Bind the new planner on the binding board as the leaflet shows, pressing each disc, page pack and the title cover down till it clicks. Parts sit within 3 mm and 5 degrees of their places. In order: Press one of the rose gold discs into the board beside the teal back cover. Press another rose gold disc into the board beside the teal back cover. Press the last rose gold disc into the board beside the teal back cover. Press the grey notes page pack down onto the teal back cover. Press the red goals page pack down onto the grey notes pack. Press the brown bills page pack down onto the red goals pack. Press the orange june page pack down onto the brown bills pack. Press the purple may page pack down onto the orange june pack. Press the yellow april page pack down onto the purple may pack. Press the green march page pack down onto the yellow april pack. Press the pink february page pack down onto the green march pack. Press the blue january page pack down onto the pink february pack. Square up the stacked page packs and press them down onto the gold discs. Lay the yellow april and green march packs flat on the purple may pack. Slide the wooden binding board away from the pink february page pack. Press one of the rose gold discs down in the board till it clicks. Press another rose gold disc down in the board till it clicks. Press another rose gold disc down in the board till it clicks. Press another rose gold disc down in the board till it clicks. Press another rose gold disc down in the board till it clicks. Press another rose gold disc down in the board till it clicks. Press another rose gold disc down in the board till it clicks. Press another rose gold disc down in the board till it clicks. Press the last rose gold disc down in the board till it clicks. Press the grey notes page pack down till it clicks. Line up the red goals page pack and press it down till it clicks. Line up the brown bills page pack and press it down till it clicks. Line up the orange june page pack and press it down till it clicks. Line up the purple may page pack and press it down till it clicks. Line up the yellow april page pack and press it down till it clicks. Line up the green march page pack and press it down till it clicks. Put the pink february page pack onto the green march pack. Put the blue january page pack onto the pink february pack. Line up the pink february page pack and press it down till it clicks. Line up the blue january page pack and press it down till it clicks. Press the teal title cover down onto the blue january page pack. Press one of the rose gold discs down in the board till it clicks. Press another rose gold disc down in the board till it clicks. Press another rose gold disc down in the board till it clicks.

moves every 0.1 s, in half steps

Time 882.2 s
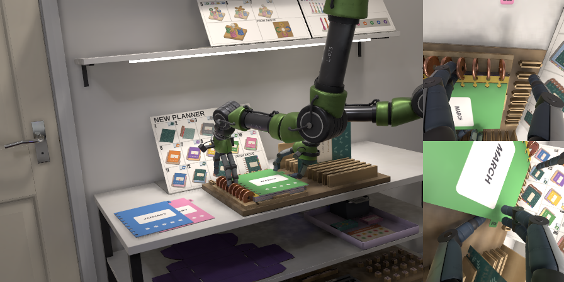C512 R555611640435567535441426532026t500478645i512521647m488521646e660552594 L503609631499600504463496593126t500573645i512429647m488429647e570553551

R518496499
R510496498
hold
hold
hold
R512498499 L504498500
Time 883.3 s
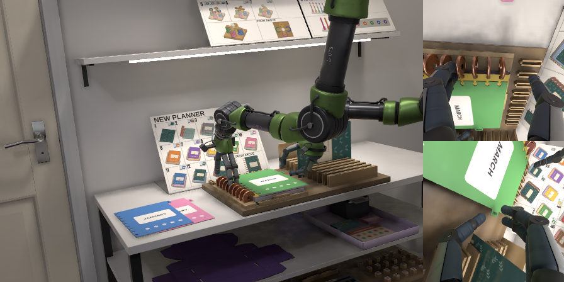C512 R560607640435567535441426532026t500478645i512521647m488521646e665554592 L504609632499600504463496593126t500573645i512429647m488429647e571553551

R485468475
R470480460 L501498498
R462490449
R460496449
R469502462
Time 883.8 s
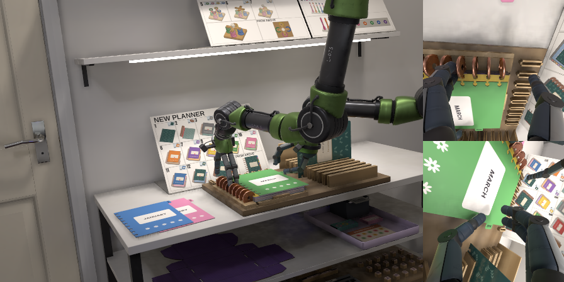C512 R553604631435567536441426532026t500478645i512521647m488521646e662553591 L504609632499600504463496593126t500573645i512429647m488429647e571553551

R482510476
R493514490 L503502499
R500512496 L503504499
R503510499 L503508499
R503510499501500503500 L503508499502500501500
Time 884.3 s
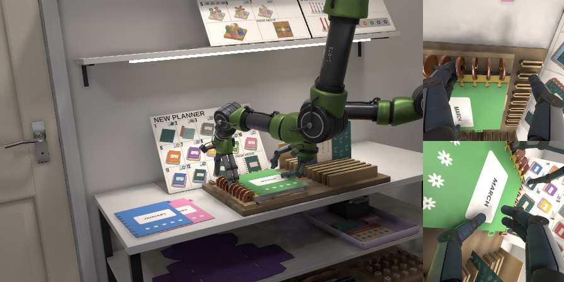C512 R551606629435567535441426532025t500479645i512521647m488521646e660552591 L504610632499600504463496593126t500573645i512429647m488428647e571553551

R504512500 L503510497504500502500
R503514499501500503500t500498501 L503512497
R503514499 L504514495
R503514499t500495502
Rt500493503 Lm500502501
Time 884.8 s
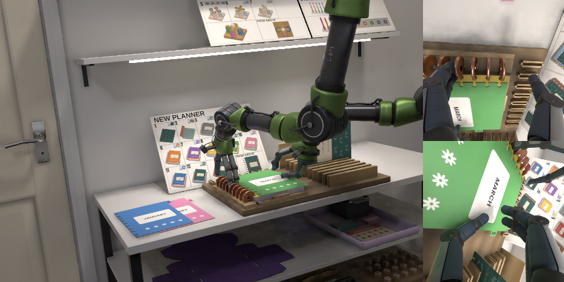C512 R551608629434566536442425531020t500484644i512521647m488521646e661552591 L504610632499600504463496593126t500573645i512429647m488427646e570553551

Rt500491503
Rt500489503 Lm500503501
Rt500488503
Rt500487504
Rt500486504
Rt500485504
Rt500484504 Lm500504502
Rt500483504
Rt500482504 L503510497
R500506500t500482504 L503506497
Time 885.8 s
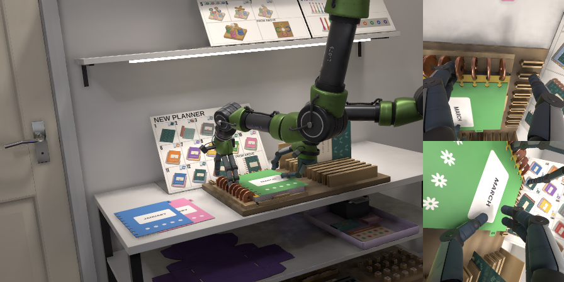C512 R551607629434566536442425531023t500481645i512521647m488521646e661553591 L504610632499600503463497593126t500573645i512429647m488428646e570553551

R500502500t500481503 L503502497502500501500
R500500500t500481503 L503500497
R501500498499500497500t500482503 L503496499
L501492498502500501500m500504501
L499488497
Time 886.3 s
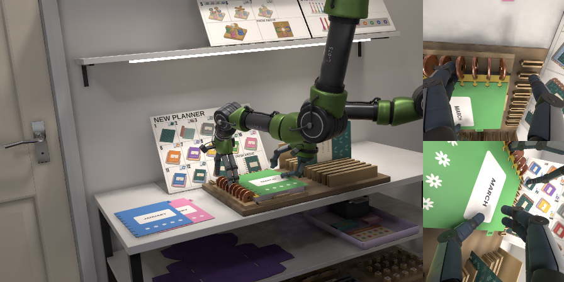C512 R550606630434566536442425531029t500475646i512521647m488521646e660552591 L504610632499600503463497593126t500573645i512429647m488431647e571553551

R502508496t500487502 L497486497
R501508494 Lm500498499
R499508493t500488501 Lm500497499
R497508492t500489501 L500496500
R494508493 L500498500
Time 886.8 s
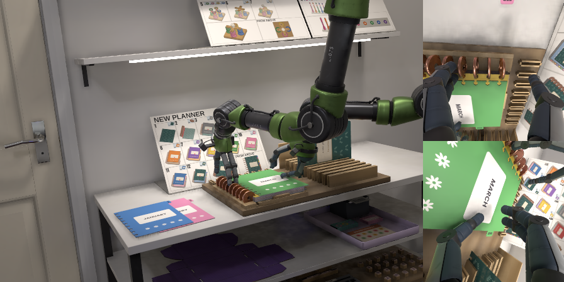C512 R550606629434566536441425531030t500474646i512521647m488521646e659552591 L503608631499600504463496593126t500573645i512429647m488429647e570553551

R493508492t500491501
R494506493
R497504497t500492502
R501496498t500493502
R504490500t500494502
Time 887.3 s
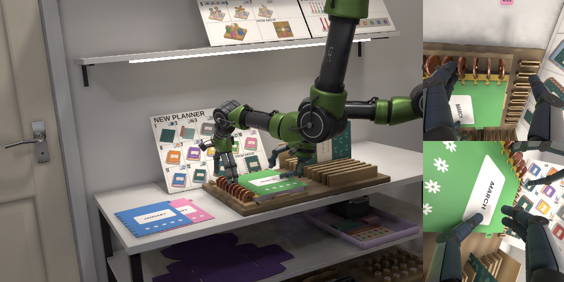C512 R549605629435567536441426531032t500472647i512521647m488521646e658552591 L503608631499600504463496593126t500573645i512429647m488429647e570553551

R512484508t500496501
R521482516t500499500
R531484532t500503499
R537492544t500507498
R541502550t500507498
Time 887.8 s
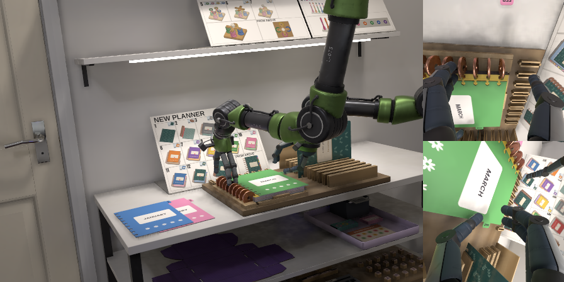C512 R554603634434567535441425531030t500474646i512521647m488521646e661553592 L503608631499600504463496593126t500573645i512429647m488429647e570553551

R539514549t500505499
R528530535
R514540522
R498542508
R487530500
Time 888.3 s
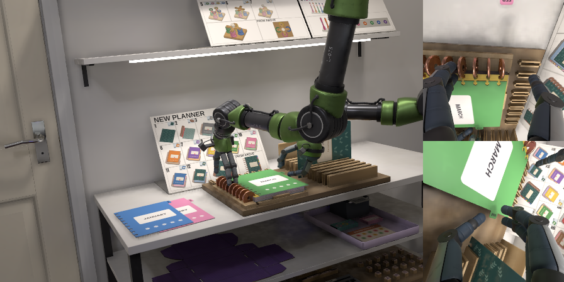C512 R558610640434567535441425532027t500477645i512521647m488521646e664553593 L503608631499600504463496593126t500573645i512429647m488429647e570553551

R480516495
R483506494
R485502493
R490500493
R492498494
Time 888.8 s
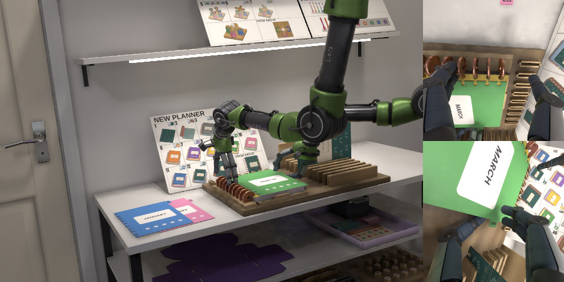C512 R554611639434567536441425531027t500477645i512521647m488521646e660552594 L503608631499600504463496593126t500573645i512429647m488429647e570553551

R495496496
R497494497
R499492497t500501500
R499492497
R499492497
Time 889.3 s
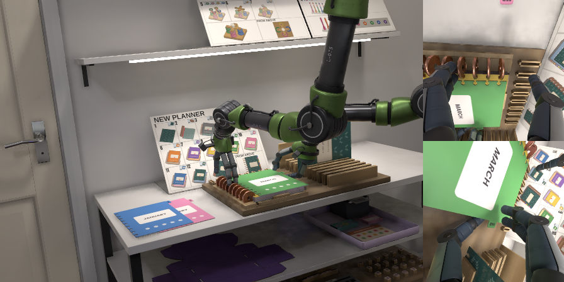C512 R553611639435567536441426531029t500475646i512521647m488521646e660552594 L503608632499600504463496593126t500573645i512429647m488429647e570553551

Rt500503499
Rt500504499
hold
Rt500505499
R501496498
Rt500506499
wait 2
R501492498t500505498
Rt500505498
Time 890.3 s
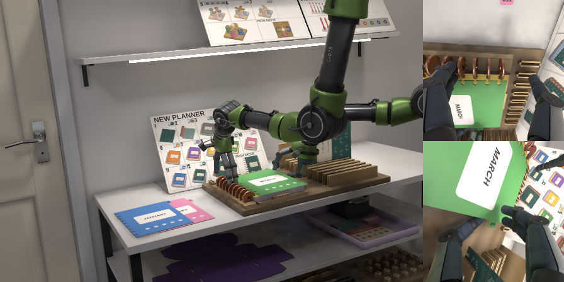C512 R553610639435567536441426531027t500477646i512521647m488521646e660552594 L503608631499600504463496593126t500573645i512429647m488429647e570553551

hold
R501494498
hold
hold
R501500498 L510496502
R501504498 L518496504
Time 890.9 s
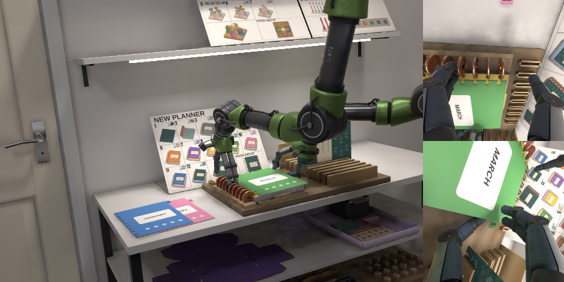C512 R553610639434567535441425531026t500478645i512521647m488521646e660552594 L504608632499600504463496593126t500573645i512429647m488429647e570553551

R501508498 L527496508
R503508499 L531496510
R508506502 L526498510
R514502504500502500500 L520502509
R518498508500510500500 L511508505
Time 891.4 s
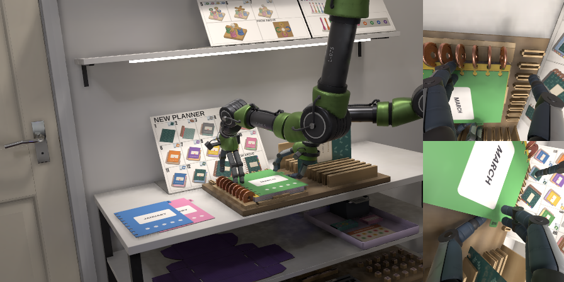C512 R554611639435567536441425532024t500480645i512521647m488521646e660552594 L509608634499600504463496593126t500573645i512429647m488429647e573554550

R518496508500520500500t500502500 L508510502
R515496507500518500500 L504508500
Rt500498501 L503506499
Rt500497501 L499504497
L497504497
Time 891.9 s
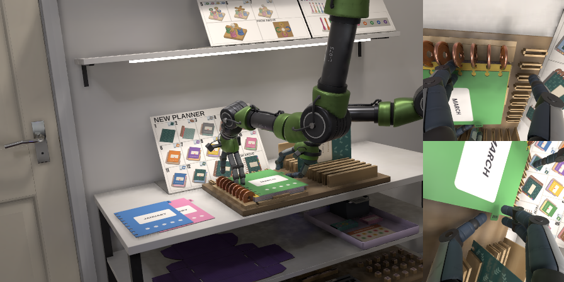C512 R556611641438567541444425537025t500479645i512521647m488521646e661553593 L509610634499600503463497593126t500573645i512429647m488428646e572554550

L494502495
Rt500499500 L494502495
L492502494
L492502494
L492500494m500502501
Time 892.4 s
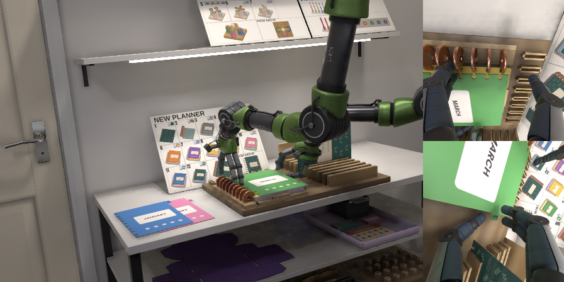C512 R556611641438567541444425537026t500478646i512521647m488521646e661553593 L507610633500600503463497593126t500573645i512429647m488427646e572554551

L492500494
L492500494
L494500495m500503501
L494500495
Lm500504502
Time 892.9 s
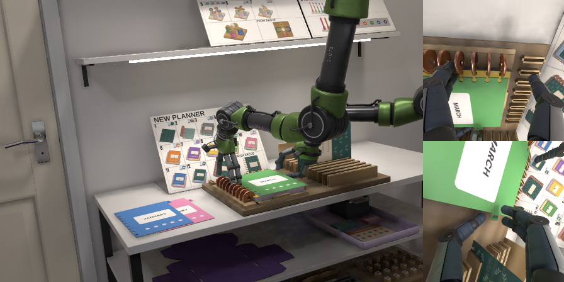C512 R556611641438567541444425537026t500478645i512521647m488521646e661553593 L506610633500600503463497593126t500573645i512429647m488427646e571554551

hold
hold
hold
R511496496500490500500 L497496497m500504501
R519490491500480500500 L495490496m500505501
R527484479500482500500 L492488494
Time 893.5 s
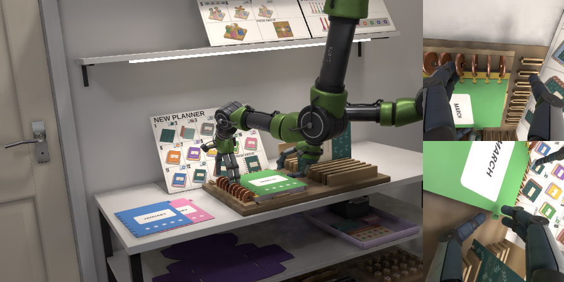C512 R558610640435567537442426533026t500478645i512521647m488521646e663553593 L505609632499600503463497593126t500573645i512429647m488431647e571553551

R526480468 L492488494m500499500
R520482461 L494492493
R512488459
R502494468 Lm500499499
R493498477
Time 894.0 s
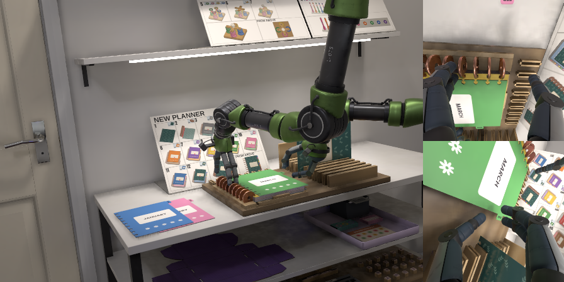C512 R560608632435567536441426532026t500478645i512521647m488521646e668554590 L504608631499600504463496593126t500573645i512429647m488429647e571553551

R488498488
R488498492
R493498497
R495498496
R495498496
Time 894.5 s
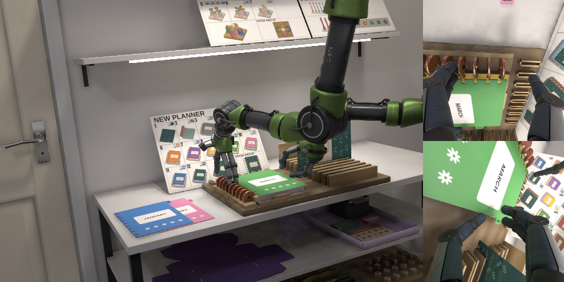C512 R558608631435567536441426532026t500478645i512521647m488521646e667554590 L503608631499600504463496593126t500573645i512429647m488429646e571553551

R495498496
R495498497
R495498497
hold
hold
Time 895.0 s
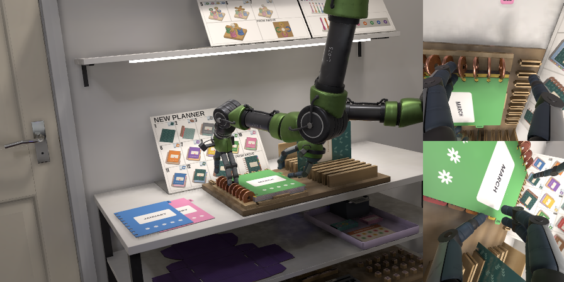C512 R557607631435567536441426532026t500478645i512521647m488521646e665554590 L503608631499600504463496593126t500573645i512429647m488429646e571553551

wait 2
R501500498
R497500497
R495500496
R495498496
R495498496
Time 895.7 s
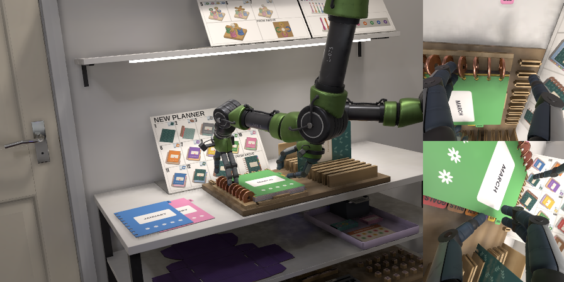C512 R556608630435567536441426532026t500478645i512521647m488521646e665554590 L504608631499600504463496593126t500573645i512429647m488429646e571553551

R497498497
hold
hold
R507498503
R514496509
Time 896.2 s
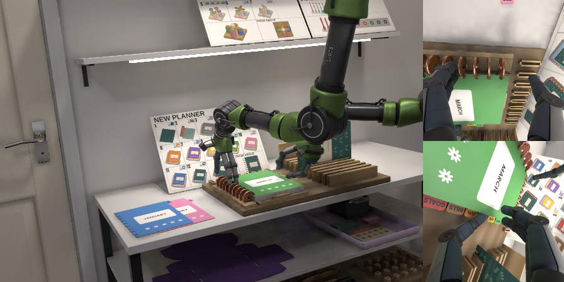C512 R556607630435567536441426532026t500478645i512521647m488521646e664553590 L503608631499600504463496593126t500573645i512429647m488429646e571553551

R520496518
R522498530
R510502546500510500500
R497504558500522500500
R484508563500532500500
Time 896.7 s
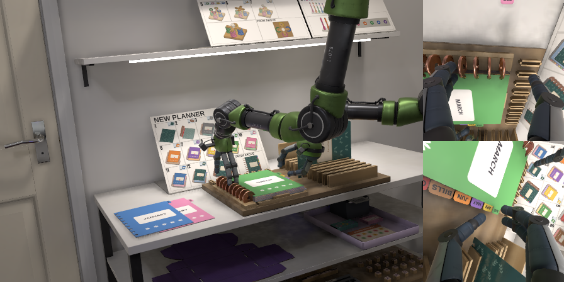C512 R557608639437567540444426536026t500478645i512521647m488521646e664553592 L504608631499600504463496593126t500573645i512429647m488429646e571553551

R480512559500534500500
R477510545500524500500
R480510528
R485508513 L503498499
R488506503
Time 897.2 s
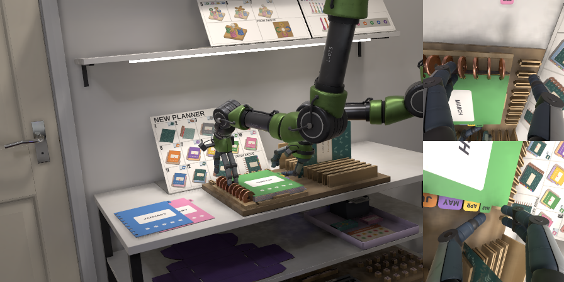C512 R553611647443567548449426543026t500478645i512521647m488521646e656551596 L503608631499600504463496593126t500573645i512429647m488429646e571553551

R486502496
R487500494
R492498494
R495498496
R499494497
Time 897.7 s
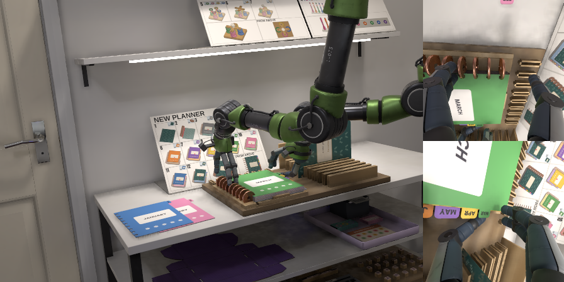C512 R551611646443567548449426543026t500478645i512521647m488521646e653550596 L503608632499600504463496593126t500573645i512429647m488429646e571553551

R501492498
R501490498
R501490498
hold
hold
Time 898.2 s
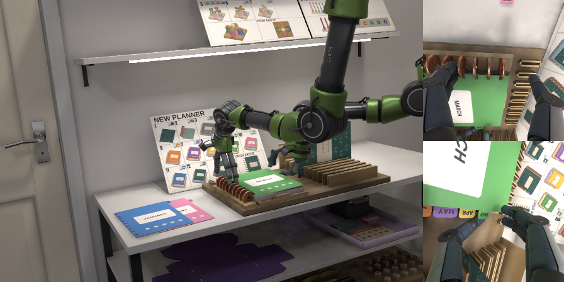C512 R550609646443567548448426543027t500477646i512521647m488521646e653550596 L503608632499600504463496593126t500573645i512429647m488429646e571553551

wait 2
R501500498
R501504498
R503506497
R503508497t500501500
R507506499
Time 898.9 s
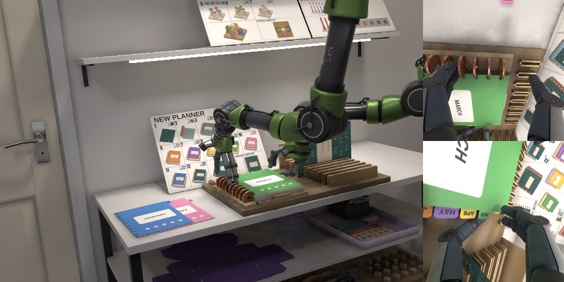C512 R550610646443567548449426543026t500478646i512521647m488521646e653550596 L504608632499600504463496593126t500573645i512429647m488429646e571553551

R513504501
R519498502
R524496500
R519494498
R512496499t500499500
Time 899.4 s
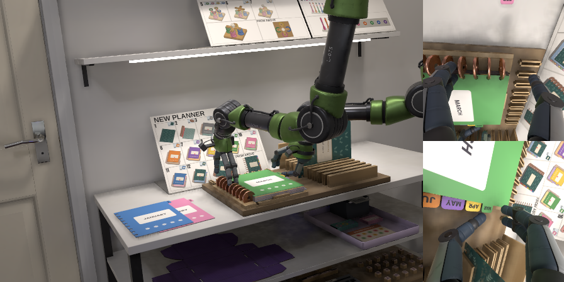C512 R554610646443567548449426543026t500478646i512521647m488521646e656551595 L503608631499600504463496593126t500573645i512429647m488429646e571553551

hold
hold
hold
R510494493 L504498500
R514488489 L508500502
R515474487
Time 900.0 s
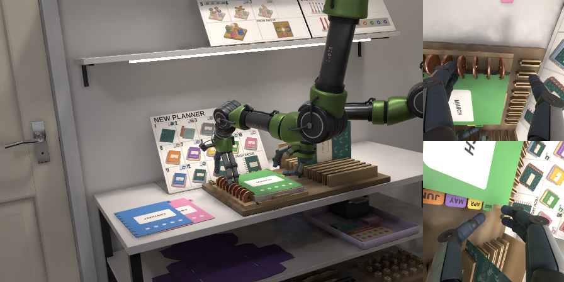C512 R555609645443567548449426543027t500477646i512521647m488521646e658551595 L504608632499600504463496593126t500573645i512429647m488429646e571553551

R507462485
R497462468
R489476447
R484488429
R484496424
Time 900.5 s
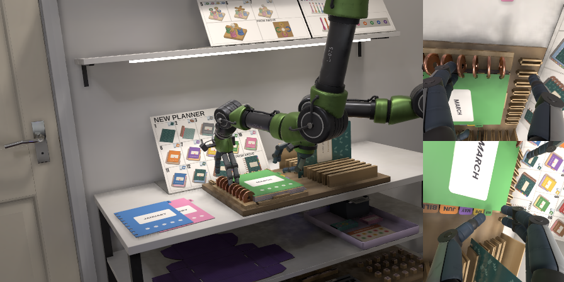C512 R553604636443567548449426543027t500477646i512521647m488521646e659552592 L504609632499600504463496593126t500573645i512429647m488429646e571554551

R486502441
R491510463
R496514485 L503500499
R501514494 L503504499
R501512498501500503500 L503508499
